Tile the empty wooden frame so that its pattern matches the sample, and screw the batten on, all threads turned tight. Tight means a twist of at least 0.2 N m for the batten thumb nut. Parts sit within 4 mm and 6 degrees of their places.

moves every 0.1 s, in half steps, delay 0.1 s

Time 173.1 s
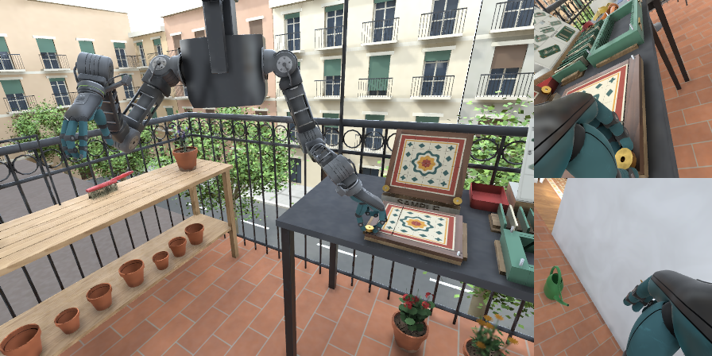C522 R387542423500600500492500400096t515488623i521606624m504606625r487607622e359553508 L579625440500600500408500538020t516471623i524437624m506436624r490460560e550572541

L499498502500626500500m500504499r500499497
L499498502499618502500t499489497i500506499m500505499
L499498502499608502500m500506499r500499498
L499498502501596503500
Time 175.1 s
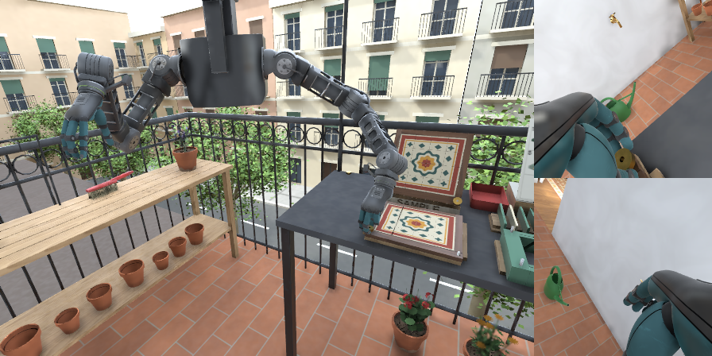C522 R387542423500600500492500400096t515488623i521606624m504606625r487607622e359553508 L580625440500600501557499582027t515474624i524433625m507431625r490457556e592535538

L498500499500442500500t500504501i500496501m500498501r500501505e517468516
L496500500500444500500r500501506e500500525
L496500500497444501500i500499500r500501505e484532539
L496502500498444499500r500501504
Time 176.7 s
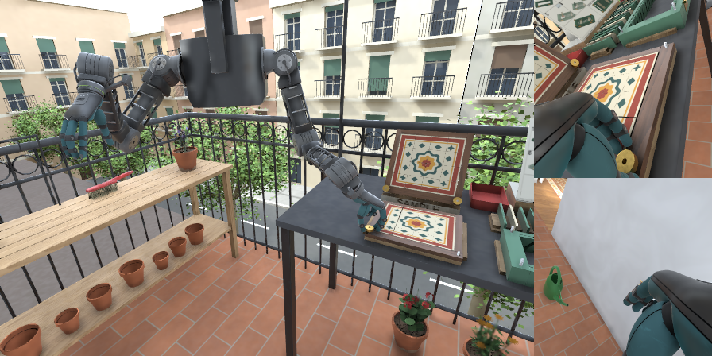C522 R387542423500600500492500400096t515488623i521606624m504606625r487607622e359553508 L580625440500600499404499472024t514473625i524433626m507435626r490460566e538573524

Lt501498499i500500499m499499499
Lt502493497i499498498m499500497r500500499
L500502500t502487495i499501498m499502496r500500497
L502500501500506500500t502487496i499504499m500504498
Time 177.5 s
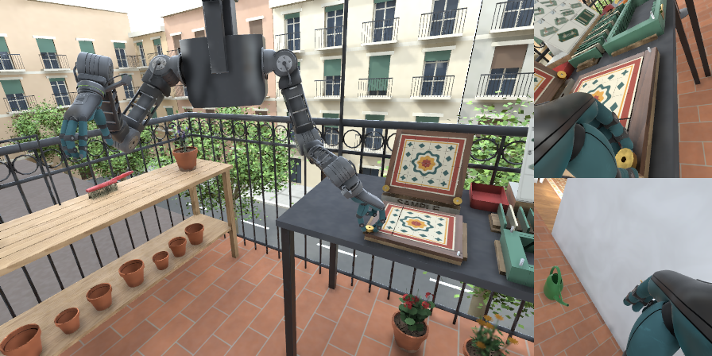C522 R387542423500600500492500400096t515488623i521606624m504606625r487607622e359553508 L580625440500600501402499521019t516471624i523436625m506437624r490459561e547573537

L498498499500628500500t499487496m500504499e613448595
L497498501499626502500r500499497
L497498501499616502500e628410544
L497498501499606502500
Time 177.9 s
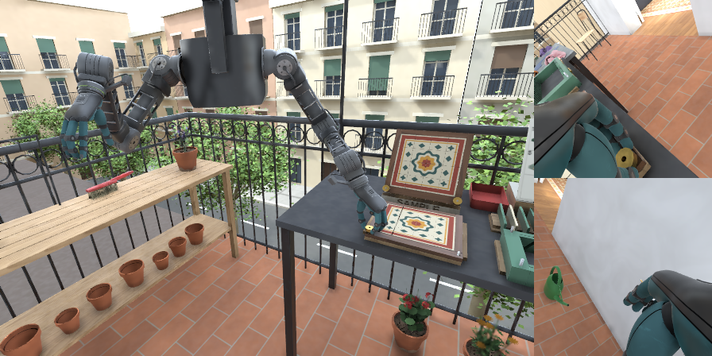C522 R387542423500600500492500400096t515488623i521606624m504606625r487607622e359553508 L580625440501600501452500588019t516470624i523436625m506436625r490459557e570559551

L497498501499594502500t498488497m500505498r500499499
L497498501500576504500
L497498501500562504500
L497498501501556503500t500490497r500499499
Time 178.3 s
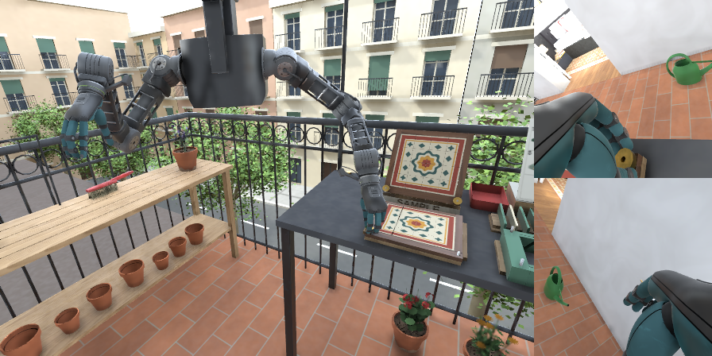C522 R387542423500600500492500400096t515488623i521606624m504606625r487607622e359553508 L580625440500600500506500600019t514470624i523436625m506436625r490458556e590539546

L500498500499554502500t501493498i500504499m500504499
L500498500500554500500
L502498501500556500500t500492498
L500500500501558503500
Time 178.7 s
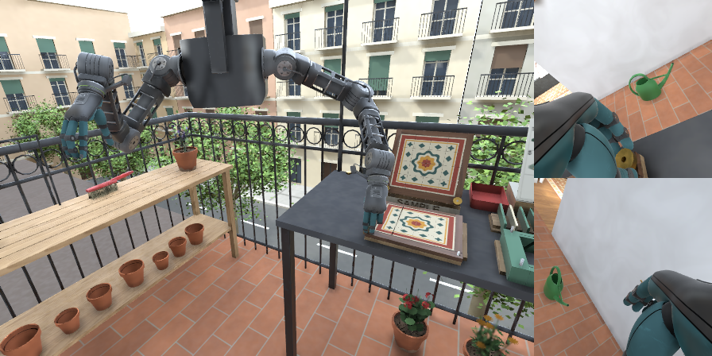C522 R387542423500600500492500400096t515488623i521606624m504606625r487607622e359553508 L580625440501600500544499590020t515471624i524436625m506436625r490457555e594532538

L500500500501558503500
L500498500500566500500t500490497i499505498m500505498
L500500500500588500500t500491498m500504499
L498498499499580502500t500494499i499503499m500503499
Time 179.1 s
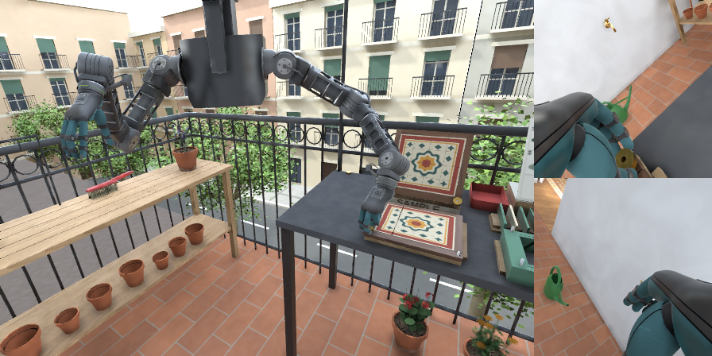C522 R387542423500600500492500400096t515488623i521606624m504606625r487607622e359553508 L580625440500600500581500558019t514470624i524436625m506436625r490457555e589539531

L498498499500504500500t500499500i500501500m500501500
L499500502501430498500t500501500i500498501m500498500
L500500504501414498500t499502499i500495500m500495500
L500500500500430500500t501505499i500493500m500493500r500501501
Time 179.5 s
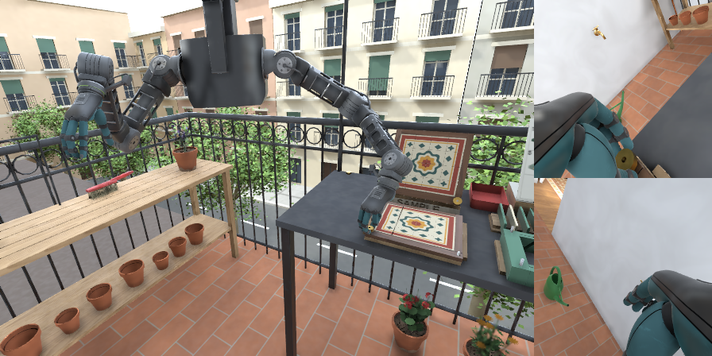C522 R387542423500600500492500400096t515488623i521606624m504606625r487607622e359553508 L580625441500600501566499575024t514473624i524434625m506434625r490457555e591537536

L499500497498440499500t501505500m500494500r500502505e524460520
L498500499498442499500m500497500r500503506e519464515
L497500501500444500500r500502506e506488523
L496500500499446502500r500501505e486526534
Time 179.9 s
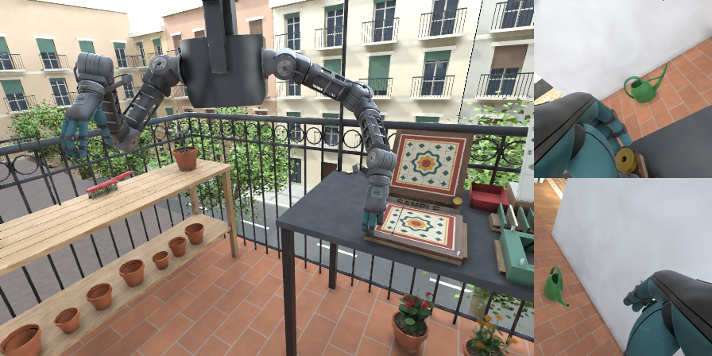C522 R387542423500600500492500400096t515488623i521606624m504606625r487607622e359553508 L580624440500600501530499595034t515478624i524429625m506428625r490460562e594531540

L496500500499446502500r500500504
L498500499498444499500
L501500498499436497500
L501500498501420498500
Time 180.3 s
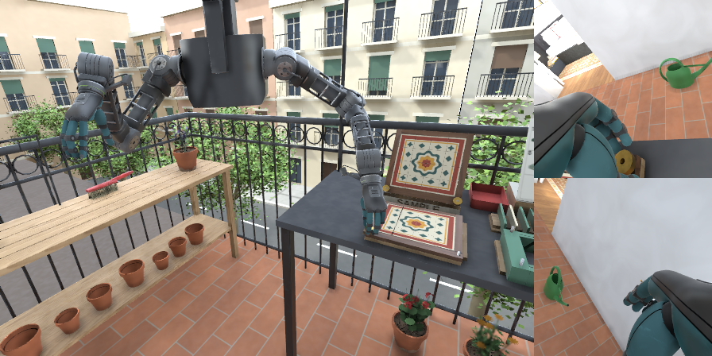C522 R387542423500600500492500400096t515488623i521606624m504606625r487607622e359553508 L579625440499600500490500600034t515478624i524429625m506429625r490460565e586544549

L503500499501406498500
L504500497499392497500
L502500496499382497500
L499500497499376497500
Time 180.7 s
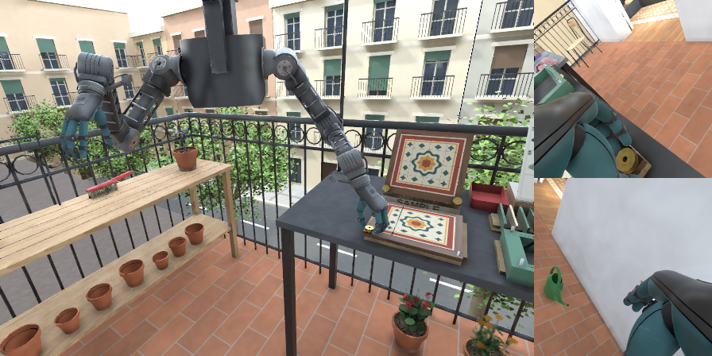C522 R387542423500600500492500400096t515488623i521606624m504606625r487607622e359553508 L580625440499600500426500567034t515478624i524429625m506429625r490460566e561566548

L499500497501374498500e387552405
L501500498501374498500
L504500497501378498500
L499500497503416499500
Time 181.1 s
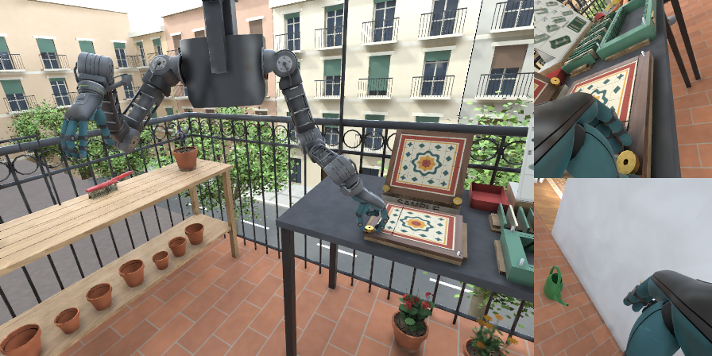C522 R387542423500600500492500400096t515488623i521606624m504606625r487607622e359553508 L580625440500600499403500477034t515478624i524429625m506429625r490460566e540573528

L496500498503462499500
hold
hold
hold
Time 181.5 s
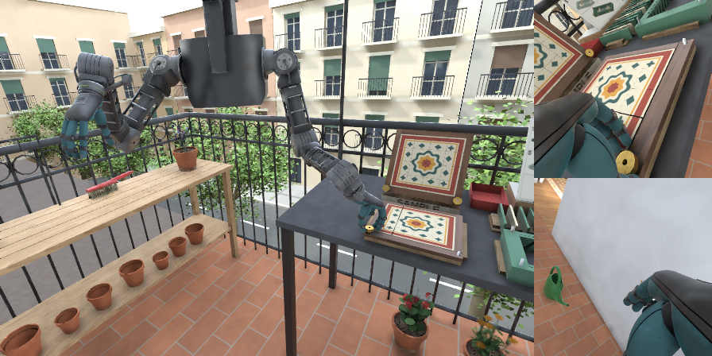C522 R387542423500600500492500400096t515488623i521606624m504606625r487607622e359553508 L580625440500600500405500469034t515478624i524429625m506429625r490460566e537573522

hold
L498500499t500491500i500509500m500509500
L496502498500508500500t500488500i500511500m500511500
L495502497500550500500t500489500i500512500m500512500e532502549
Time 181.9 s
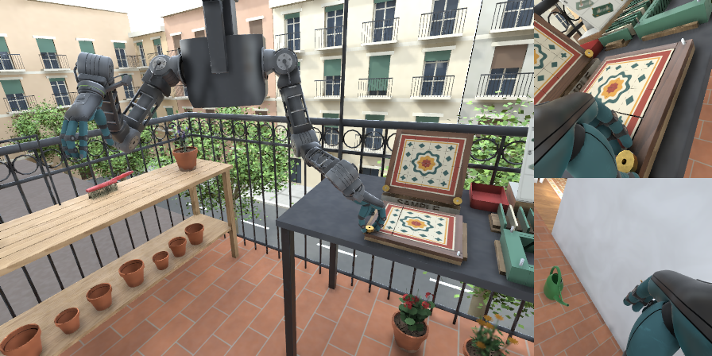C522 R387542423500600500492500400096t515488623i521606624m504606625r487607622e359553508 L580625439500600500404500471021t515472625i524436625m506435626r490460566e537573522

L496500500500596500500t500499499i499498500m500499499
L496502503502620501500t501495497i499498499m500502497r500499498
L496502503501624503500t500489495i499501498m500504496r500500497e597468607
L497500501499626502500t499490497i499504498m500505498r500500497
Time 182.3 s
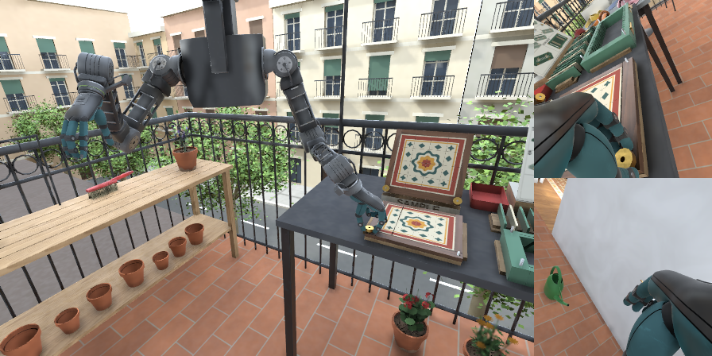C522 R387542423500600500492500400096t515488623i521606624m504606625r487607622e359553508 L579625440500600501410500544019t516469623i523436625m506435624r490459564e553570542

L499498502499624502500t499490497i499506498m500507498r500500497
L499496502499614502500t499490498r500500497e627408539
L500496500499604502500r500500497
L500498500498590504500i500505499r500499497
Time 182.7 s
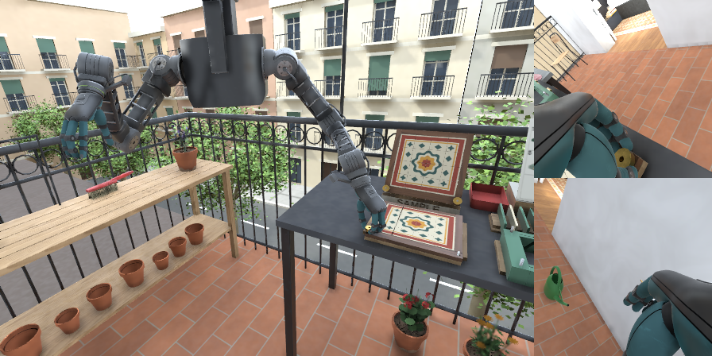C522 R387542423500600500492500400096t515488623i521606624m504606625r487607622e359553508 L579625440501600501471500596018t516469624i523437624m506435625r490460560e578553551

L500498500500572504500
L500498500501558503500
L500498500501554503500t499492497i500503499m500506498r500499498
L502498501499552502500t499494498i500501500m500504499
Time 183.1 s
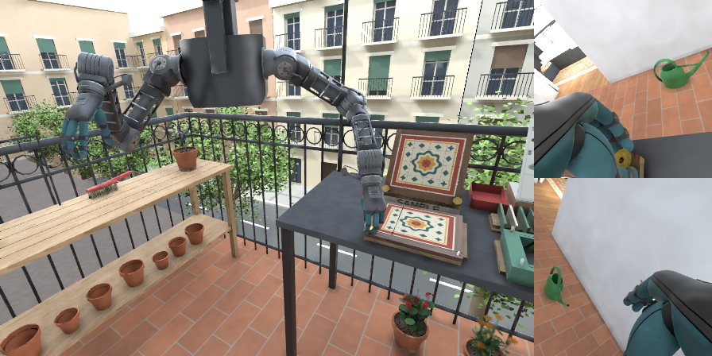C522 R387542423500600500492500400096t515488623i521606624m504606625r487607622e359553508 L580625440500600501522499598018t515470624i524438624m506435625r490458557e592534543

L504498500499552502500
L503498499499554502500t499492498i499502499m500505498r500499499
L501498498500556500500t499491498i499504499m500506498
L501498498500556500500t499489497
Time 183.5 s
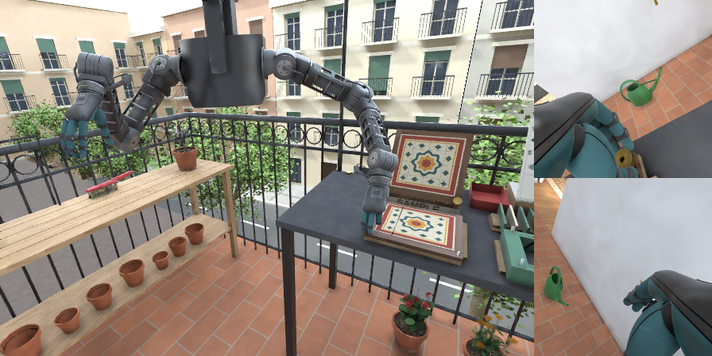C522 R387542423500600500492500400096t515488623i521606624m504606625r487607622e359553508 L580625441501600500552500585019t516470624i524437625m506435625r490457556e593533538

L501498498501562503500
L499498497501586503500t499488497i499505499m500508498
L497498496500586500500t499492498i499504499m500505498
L497498496500512500500t500498500i500501500m500502500
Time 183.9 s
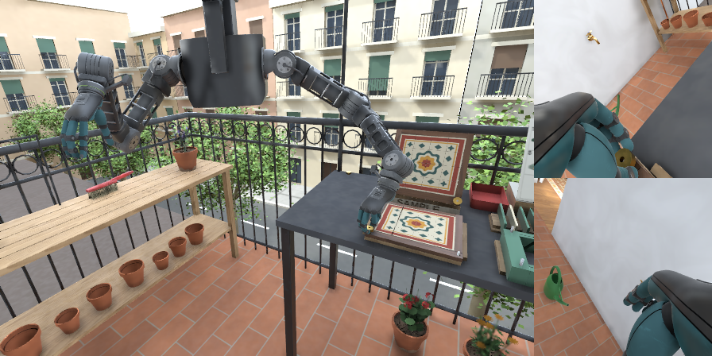C522 R387542423500600500492500400096t515488623i521606624m504606625r487607622e359553508 L580625441500600500588500547018t516470624i523438625m506436625r490457556e588540528

L501498498500434500500t499501500i500498500m500498500
L499498502502414501500t499502499i500496500m500495500
L498500499500430500500t500505500i500494500m500494500r500500501e524466536
L499500497500442500500t500505500i500494500m500495500r500502505
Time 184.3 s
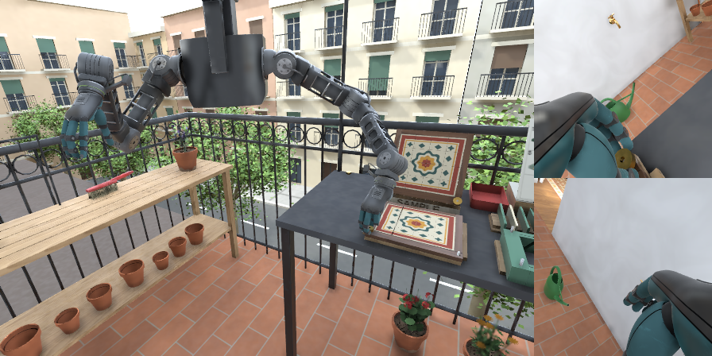C522 R387542423500600500492500400096t515488623i521606624m504606625r487607622e359553508 L580625440500600501558499581026t516473624i524434625m506431625r490457556e592535537

L500500500500444500500t500504500m500497500r500503506
L497500501500446500500i500498500r500502507e508484518
L496500500499446502500t500501500r500501505e491520529
L496502500499446502500
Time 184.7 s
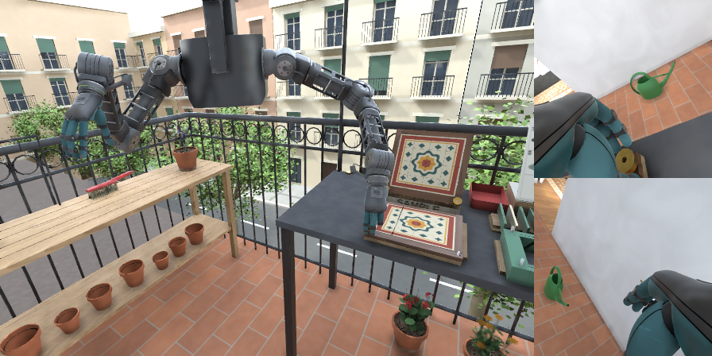C522 R387542423500600500492500400096t515488623i521606624m504606625r487607622e359553508 L580625440500600500523500597033t515477624i524429625m506428625r490460564e594532541

L498500499498446499500r500500502
L501500498499442497500
L501500498501426498500
L500502500500410500500i500499500
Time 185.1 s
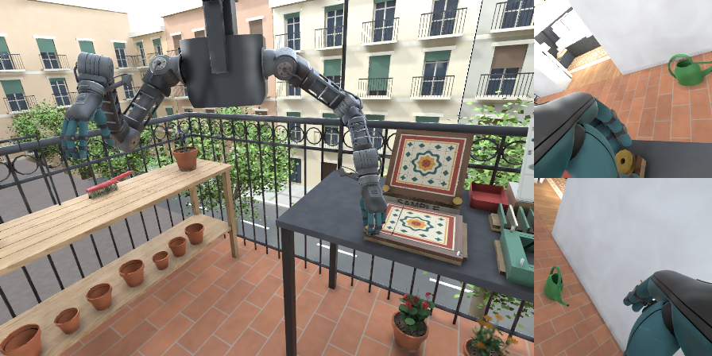C522 R387542423500600500492500400096t515488623i521606624m504606625r487607622e359553508 L579625440499600501481499598034t515477624i524429625m506428625r490460566e583547550

L499500497498396499500
L502500496499384497500
L500500496501376498500
L500500496501374498500e383560410
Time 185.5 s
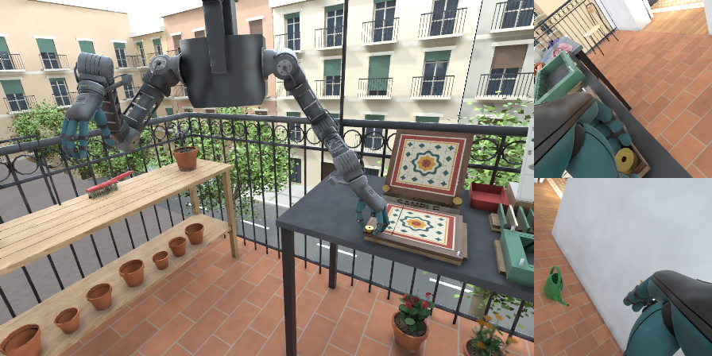C522 R387542423500600500492500400096t515488623i521606624m504606625r487607622e359553508 L580625440499600499416499555034t515477624i524428625m506428625r490460566e557568545

L499500497501374498500
L504500497501376498500
L499500497503402499500t500489500i500511500m500511500
L496500498503450499500m500512500
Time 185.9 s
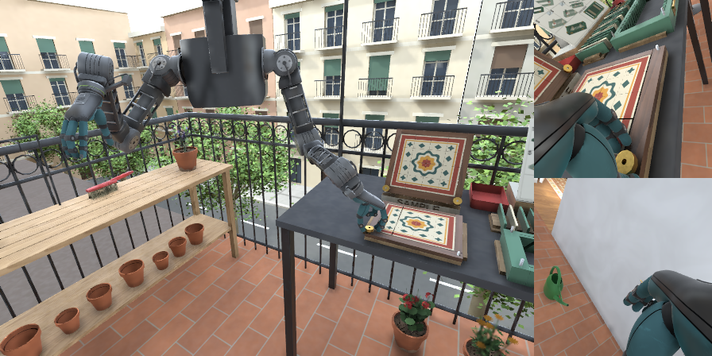C522 R387542423500600500492500400096t515488623i521606624m504606625r487607622e359553508 L580625439499600499404499471023t515473624i524434625m506434626r490460566e539573524

L499500502503486499500t500489500i500512500m500512500
Lt500499499i500498500m500501499
Lt501492497i499498499m500501497r500500498
L498502499t501487495i499501498m500503496r500500497
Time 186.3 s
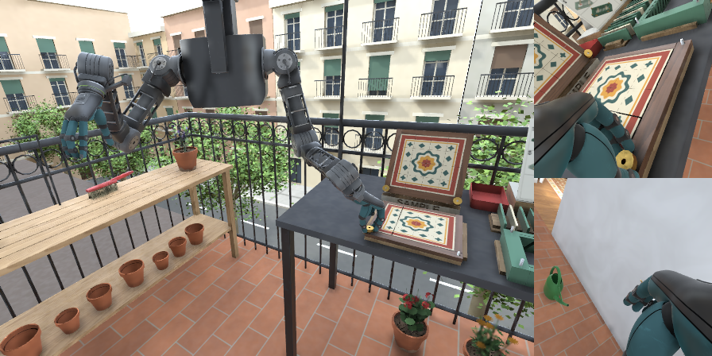C522 R387542423500600500492500400096t515488623i521606624m504606625r487607622e359553508 L580625439500600500405500470022t515472624i524436625m506435626r490460565e538573522

L500500500500526500500t500491498i499502499m500503498r500500497
L500500500500574500500m500504499r500500497e547502573
L499500502500610500500r500500497
L499498502500624500500t500491497i500503499r500500497e594476612
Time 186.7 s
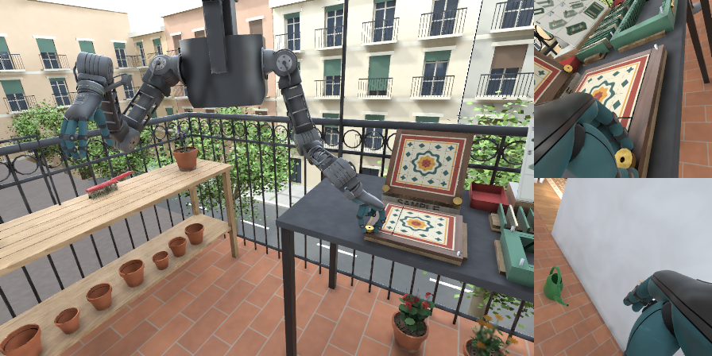C522 R387542423500600500492500400096t515488623i521606624m504606625r487607622e359553508 L580625440500600500401500512020t516471624i523436625m506435625r490460561e546573534

L497498501500626500500t500489497i500504499m500504498r500500497
L497500501500628500500m500505498r500499497e622432582
L497498501499620502500t499488497i499506499m500507498
L499498502499610502500r500499498
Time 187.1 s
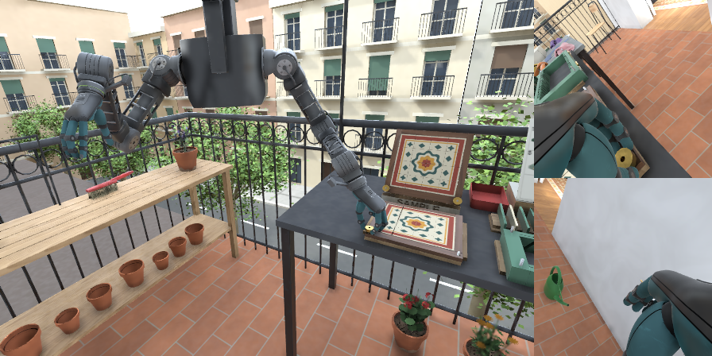C522 R387542423500600500492500400096t515488623i521606624m504606625r487607622e359553508 L579625440501600501446500584019t516470624i524436625m506435625r490459557e569561550

L497498501498600504500r500499499
L498498499500582504500
L498498499501564503500r500498499
L498500499499556502500
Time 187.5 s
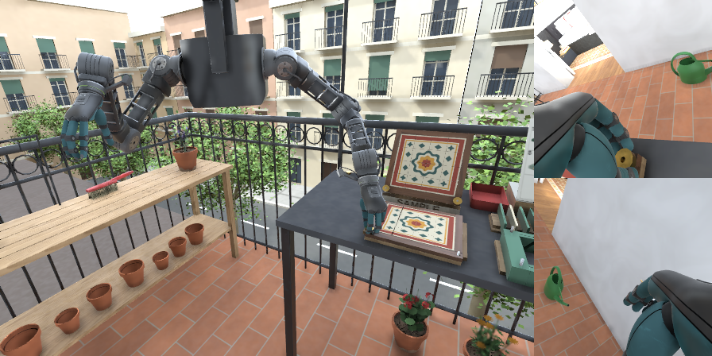C522 R387542423500600500492500400096t515488623i521606624m504606625r487607622e359553508 L580625440500600501502499600019t515470624i524437625m506436625r490457556e589540546

L498500499499552502500t500490497i499503499m500505498
L500498500501550503500t500492498i500502500
L502498501502552501500m500504499
L501498498500554500500i500503499
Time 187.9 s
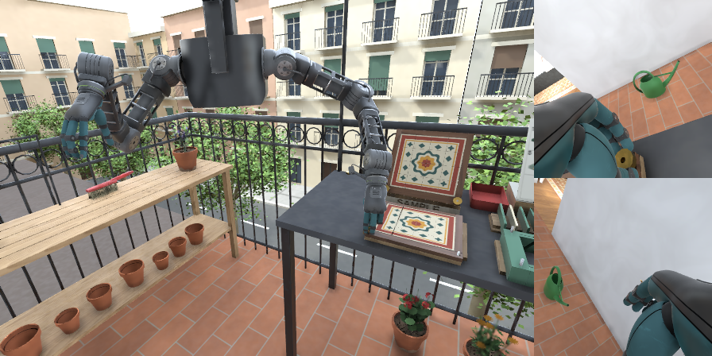C522 R387542423500600500492500400096t515488623i521606624m504606625r487607622e359553508 L580625440500600501538499592020t516471624i524436626m506436625r490456556e594530538

L500500500499556502500t499491497
L500500500499556502500t499492498
L500500500500572500500t499491498m500505498
L498500499500596500500t498492498i499503499m500504498
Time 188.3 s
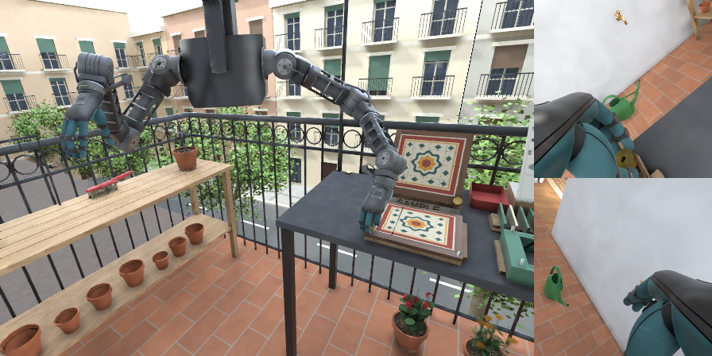C522 R387542423500600500492500400096t515488623i521606624m504606625r487607622e359553508 L580625440500600500573500568019t516470624i524437625m506436625r490456556e590537534

L496498498500562500500t499496499i499502499m500502499
L498498499500476500500t501500500i501500500m500500501
L502500501500420500500t500501500i500497501m500497501
L500500500500420500500t500503499i500495500m500495500
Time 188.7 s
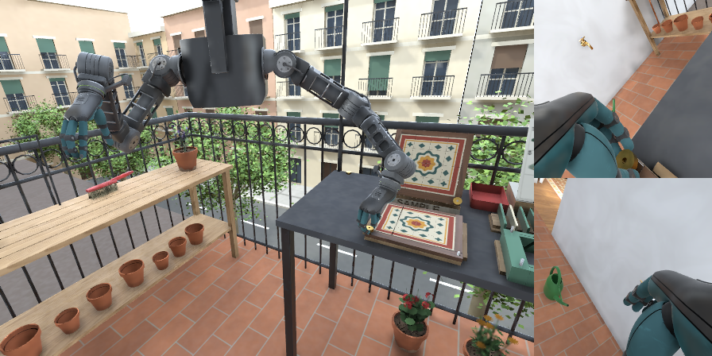C522 R387542423500600500492500400096t515488623i521606624m504606625r487607622e359553508 L580625440500600500573500568023t516473624i525436625m506435626r490456556e590538534

L499500497500434500500t500505500i500493500m500493500r500501502e525460529
L499498497500442500500i500495500m500495500r500501505
L499500502500446500500t499502500r500501505e518466512
L495502502500446500500r500501505e502498522
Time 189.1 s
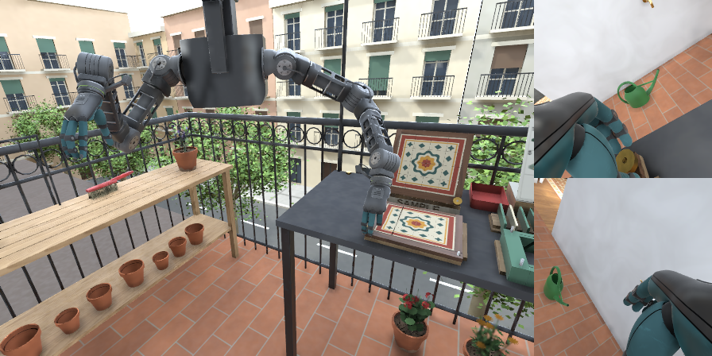C522 R387542423500600500492500400096t515488623i521606624m504606625r487607622e359553508 L580625440500600501538499593033t516477624i524429625m506428626r490458560e594530538

L494500499500446500500r500501505e485528535
L496500500498446499500r500502504
L501500498498446499500i500499500r500501503
L503500499498440499500
